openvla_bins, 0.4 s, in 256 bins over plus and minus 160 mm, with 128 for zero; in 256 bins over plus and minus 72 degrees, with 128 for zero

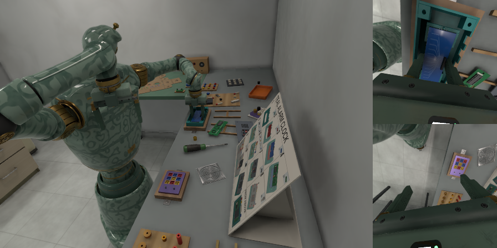R -212 -6 689, 11 85 52, 98 -19 10, 110. L 62 -49 1169, 11 86 50, 96 3 -27, 47. Base. Camera 1404, -12 -85 -51

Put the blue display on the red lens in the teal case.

128 128 128 128 128 128 255 129 130 129 128 128 128 95 128 128 128
